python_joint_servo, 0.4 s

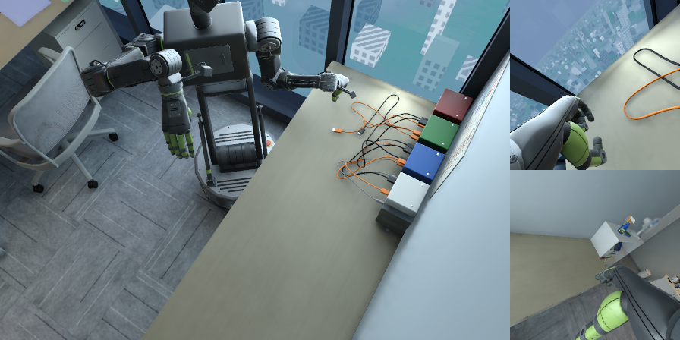R joints 123 19 -77 79 -96 101 -121, 501 -50 525, 0 0 -100, 100 0 0, 96, tips 15 -12 123, 21 106 124, 4 106 125, -13 107 122, -28 104 102. L joints -12 -1 57 128 -30 -114 68, 76 514 35, -2 -2 -100, 76 -65 -1, 17, tips 17 -24 106, 17 -69 108, 6 -44 74, -10 -40 66, -22 -39 59. Torso joints 474. Base. Camera 1136 160 1526, -45 -3 -89, 10 99 -8
right.servo_j([2.142, 0.329, -1.343, 1.381, -1.679, 1.757, -2.109])
right.gripper.move(0.096)
right.move_thumb(0.015, -0.012, 0.123)
right.move_index(0.021, 0.106, 0.124)
right.move_middle(0.004, 0.106, 0.125)
right.move_ring(-0.013, 0.107, 0.122)
right.move_little(-0.028, 0.104, 0.102)
left.servo_j([-0.209, -0.011, 0.992, 2.238, -0.532, -1.996, 1.195])
left.gripper.move(0.017)
left.move_thumb(0.017, -0.024, 0.106)
left.move_index(0.017, -0.069, 0.108)
left.move_middle(0.006, -0.044, 0.074)
left.move_ring(-0.010, -0.040, 0.066)
left.move_little(-0.022, -0.039, 0.059)
torso.move(0.474)
base.move(0.000, 0.000, 0.000)

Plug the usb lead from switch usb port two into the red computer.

right.servo_j([2.142, 0.329, -1.344, 1.382, -1.679, 1.756, -2.108])
left.servo_j([-0.331, 0.019, 0.935, 2.367, -0.329, -1.895, 0.956])
left.move_thumb(0.017, -0.024, 0.107)
left.move_index(0.018, -0.070, 0.108)
left.move_ring(-0.010, -0.040, 0.065)
left.move_little(-0.021, -0.039, 0.060)
